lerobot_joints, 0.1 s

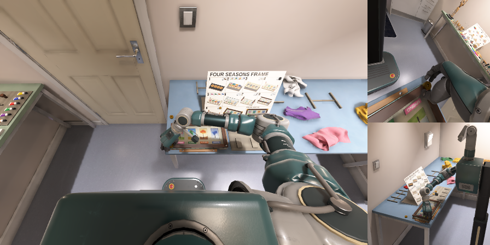R joints 51 28 -89 101 84 -59 -61, 321 67 832, 1 0 -100, -58 81 -1, 28, tips 16 26 124, 24 69 126, 6 69 125, -10 41 66, -22 40 59. Torso joints 793. Base. Head 0 62. Camera 117 -3 1495, 47 0 -88, 0 -100 0
{"j1.pos": 50.6, "j2.pos": 27.7, "j3.pos": -89.1, "j4.pos": 100.8, "j5.pos": 83.5, "j6.pos": -58.5, "j7.pos": -61.3, "grip.pos": 29, "thumb_x.pos": 15.8, "thumb_y.pos": 25.7, "thumb_z.pos": 123.9, "index_x.pos": 23.6, "index_y.pos": 68.5, "index_z.pos": 125.7, "middle_x.pos": 6.2, "middle_y.pos": 69.1, "middle_z.pos": 125.4, "ring_x.pos": -9.6, "ring_y.pos": 40.5, "ring_z.pos": 66.0, "little_x.pos": -21.6, "little_y.pos": 39.8, "little_z.pos": 59.2, "t1.pos": 792.9, "forward.pos": 0.0, "left.pos": 0.0, "turn_left.pos": 0.0, "pan.pos": 0.0, "tilt.pos": 61.9}

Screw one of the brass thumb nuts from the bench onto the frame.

{"j1.pos": 54.5, "j2.pos": 19.9, "j3.pos": -91.4, "j4.pos": 91.4, "j5.pos": 93.2, "j6.pos": -72.8, "j7.pos": -86.9, "grip.pos": 30, "thumb_x.pos": 14.2, "thumb_y.pos": 25.4, "thumb_z.pos": 124.1, "index_x.pos": 23.6, "index_y.pos": 68.4, "index_z.pos": 125.8, "middle_x.pos": 6.0, "middle_y.pos": 69.4, "middle_z.pos": 125.3, "ring_x.pos": -9.7, "ring_y.pos": 40.6, "ring_z.pos": 66.1, "little_x.pos": -21.0, "little_y.pos": 39.5, "little_z.pos": 60.0, "t1.pos": 792.8, "forward.pos": 0.0, "left.pos": 0.0, "turn_left.pos": 0.0, "pan.pos": 0.0, "tilt.pos": 61.9}
